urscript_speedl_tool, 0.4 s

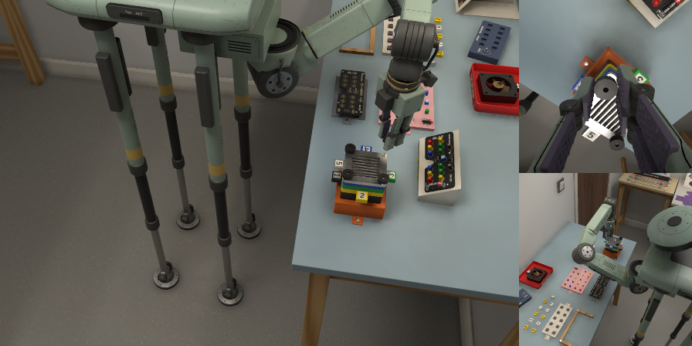R 272 861 825, 0 100 0, 49 0 -87, 22. Base. Camera 1025, 0 77 64, 100 0 0

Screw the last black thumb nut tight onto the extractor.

speedl(in_tool([-0.018, 0.012, 0.037, 0.00, -0.01, -0.71]), a=5)
rq_move(220)
set_base([0.000, 0.000, 0.000])
